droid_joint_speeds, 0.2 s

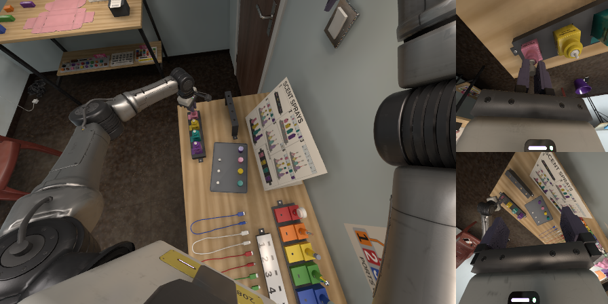R joints 106 -6 -62 41 75 -107 47, 640 44 591, 22 10 -97, 0 -99 -10, 94. L joints 58 46 -70 71 71 -80 -66, 588 393 105, 0 0 -100, -100 -2 0, 13. Torso joints 387. Base. Head 24 69. Camera 211 23 750, 33 15 -93, 40 -91 0

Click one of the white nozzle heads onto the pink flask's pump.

[0.00, 0.00, 0.00, 0.00, 0.00, 0.00, 0.00, 0.00, 0.01, -0.02, -0.05, -0.03, 0.01, 0.04, 0.00, 1.00, 0.000, 0.000, 0.000, 0.00, 0.00, 0.00]
